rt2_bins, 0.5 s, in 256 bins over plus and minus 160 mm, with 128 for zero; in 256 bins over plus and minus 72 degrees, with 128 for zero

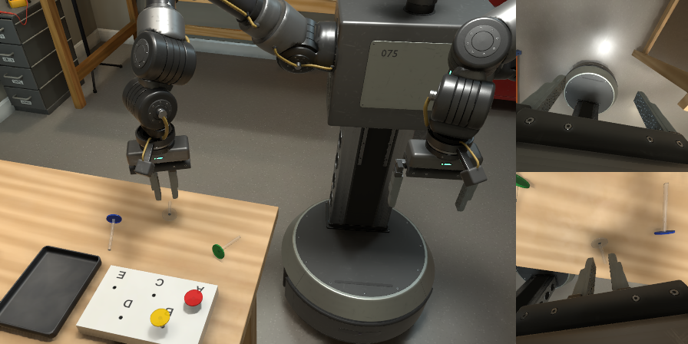R 429 -510 60, 1 0 -100, 26 -96 1, 22. L 457 -16 107, 0 0 -100, 0 -100 0, 110. Camera 1035 -266 654, -75 -7 -65, -9 100 0

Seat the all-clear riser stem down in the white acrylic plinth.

0 127 128 127 128 129 128 204 128 128 128 128 128 128 0
